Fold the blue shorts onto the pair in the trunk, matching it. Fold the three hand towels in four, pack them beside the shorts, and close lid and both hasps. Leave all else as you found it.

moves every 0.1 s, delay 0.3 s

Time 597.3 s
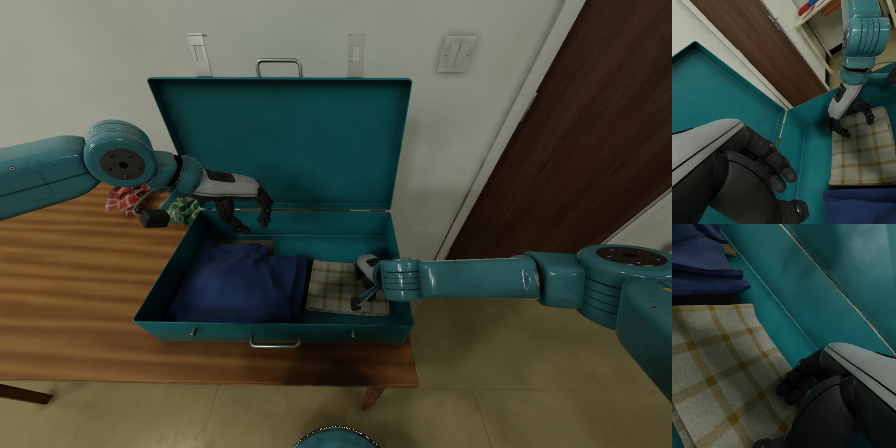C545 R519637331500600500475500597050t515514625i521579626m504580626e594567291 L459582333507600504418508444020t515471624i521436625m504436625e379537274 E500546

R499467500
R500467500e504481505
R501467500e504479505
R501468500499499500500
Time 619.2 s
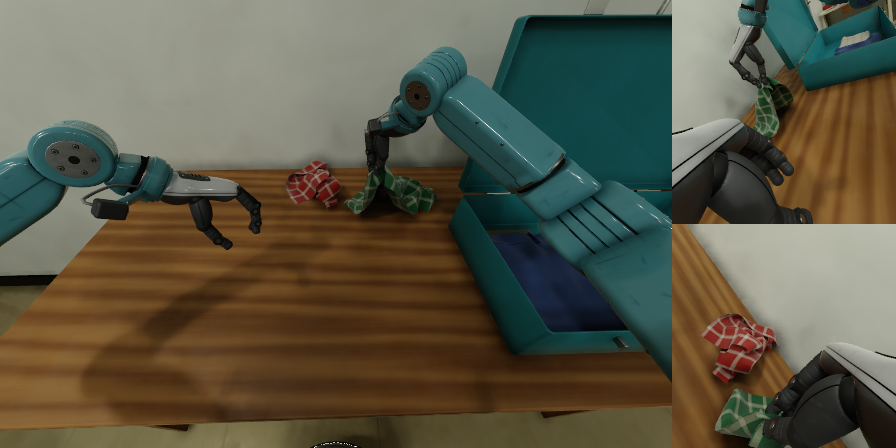C545 R521569367500600500468500595000t515535625i521549625m504549625e579549299 L456576322524596484426507433038t515479625i521427626m504427625e378554267 E500546

R500467487 L498493503489494492500
R500468487 L498494502489494492500
R500468486 L498494502490495491500
R499468485 L498493502492495491500
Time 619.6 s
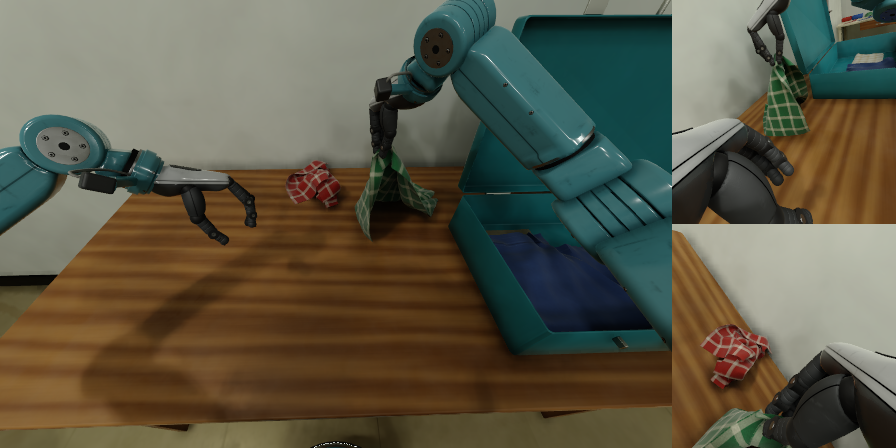C545 R522555362500600500468500595000t515535625i521549625m504549625e580542300 L455573323536589471433503426038t515479625i521427626m504427625e378555266 E500546

R498468485 L499493501494495491500
R497468485 L500493501494495490500
R497468485e498477498 L500494501494495490500
R496469484e501472496 L501494501494495490500
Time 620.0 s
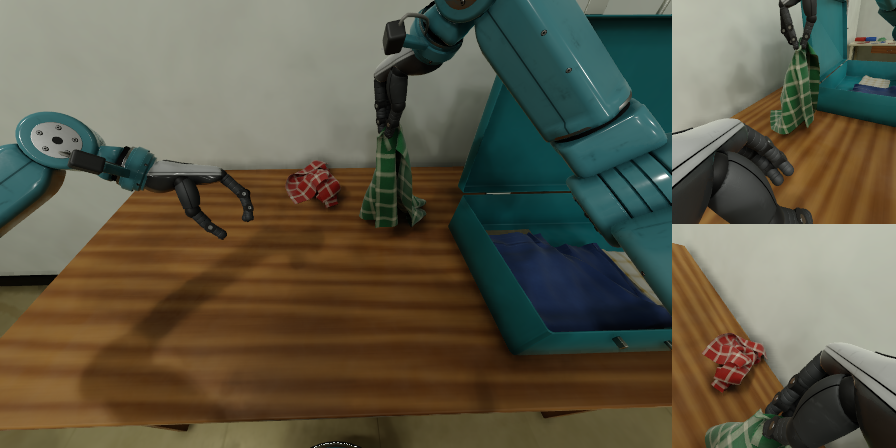C545 R522541356500600500468500595000t515535625i521549625m504549625e579535300 L455570323550578463440500420038t515479625i521427626m504427625e378555266 E500546

R496470483e503469494 L501494501495495491500
R494470483e501468493 L502494501495495491500
R494470483e500470492 L502493501494496490500
R493470482e500468490 L502494501494496490500
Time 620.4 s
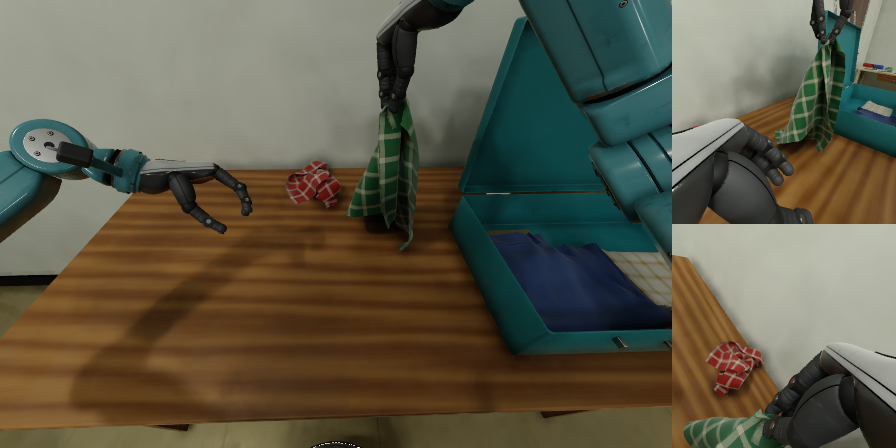C545 R521528350500600500468500595000t515535625i521549625m504549625e578525299 L456567324563567460446501416038t515479625i521427626m504427625e377557263 E500546

R493471481e499467488 L503494501494495491500
R492471481e499470487 L503494500495495491500
R492472482500500501500e496472488 L504494500495496491500
R492474483e494476489 L504495501495496491500
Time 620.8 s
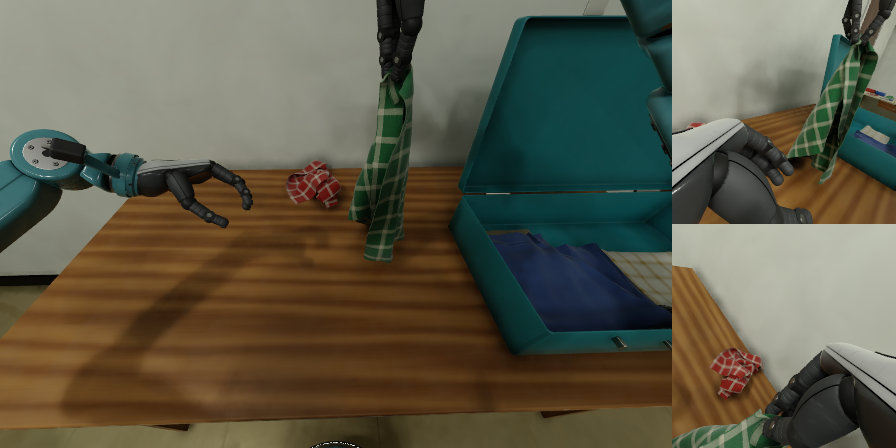C545 R518516342500600500468500595000t515535625i521549625m504549625e578512296 L457564324574554460451501413038t515479625i521427626m504427625e376559261 E500546

R493478485e494480490 L504495501495496493500
R494483488e495483491 L503496500496497494500
R496488491e497486492 L502497500498498496500
R498493495 L501499500499499498500
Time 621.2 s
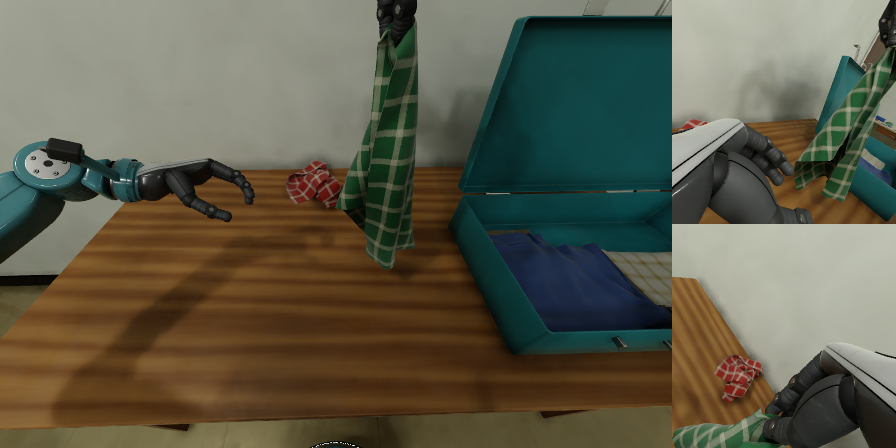C545 R515504335500600500468500595000t515535625i521549625m504549625e577500291 L459561324583541461457501409038t515479625i521427626m504427625e376560259 E500546

hold
hold
hold
hold
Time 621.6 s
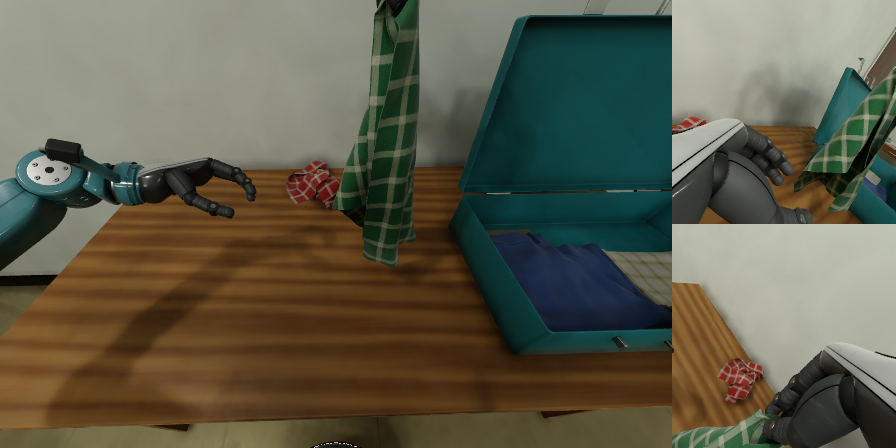C545 R513498331500600500468500595000t515535625i521549625m504549625e575494288 L460559324586534463460499408038t515479625i521427626m504427625e375561258 E500546

hold
hold
hold
hold
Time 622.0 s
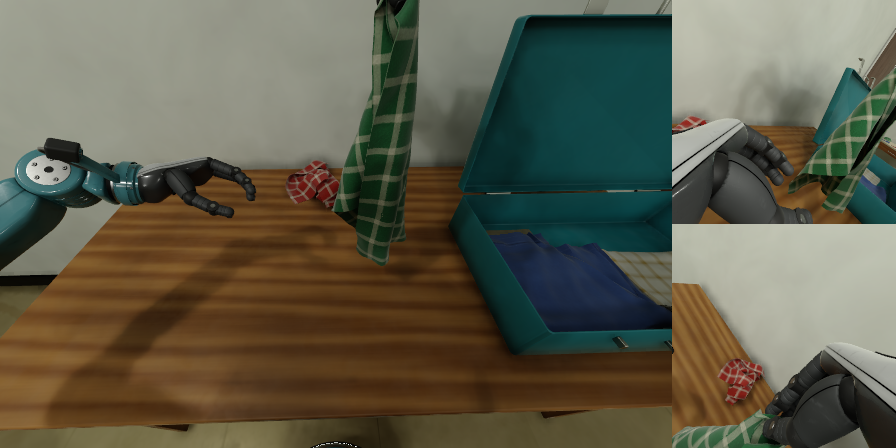C545 R513498331500600500468500595000t515535625i521549625m504549625e575494288 L460559324586534463460499408038t515479625i521427626m504427625e375561258 E500546

hold
hold
hold
hold
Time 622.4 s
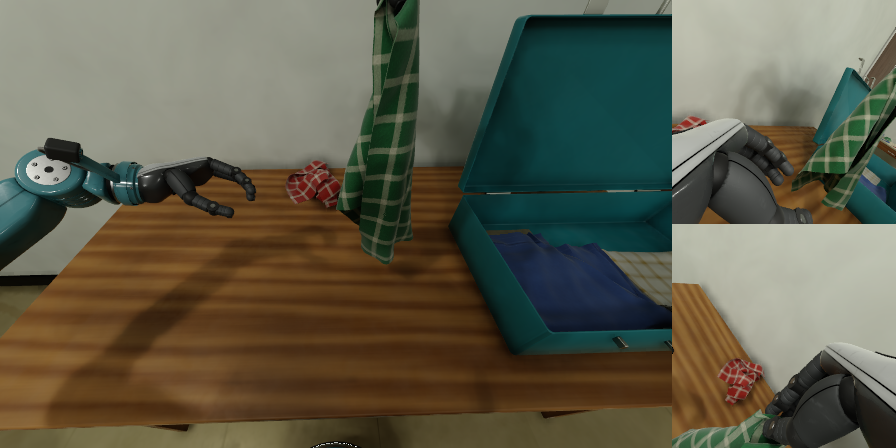C545 R513498331500600500468500595000t515535625i521549625m504549625e575494288 L460559324586534463460499408038t515479625i521427626m504427625e375561258 E500546

hold
hold
hold
hold
